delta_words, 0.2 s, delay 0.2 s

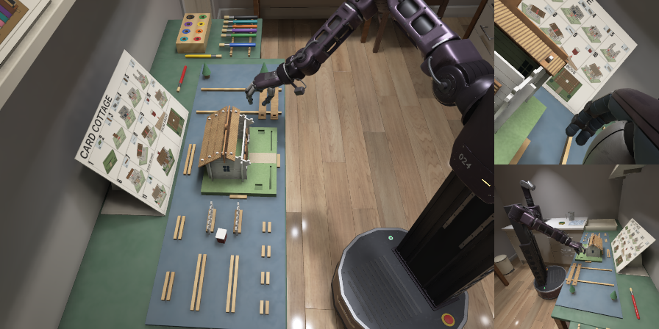R -1 762 826, -28 96 2, -96 -28 6, 29, tips 13 19 104, 20 60 105, 5 60 106, -8 34 56, -18 33 50. Base. Camera 877, -4 80 60, 100 5 0

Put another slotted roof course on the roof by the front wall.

R right 15 down 43 away 75 tipnear 1 tipright 14 open 1t500500500m500500500r500500500l500500500 B500500500
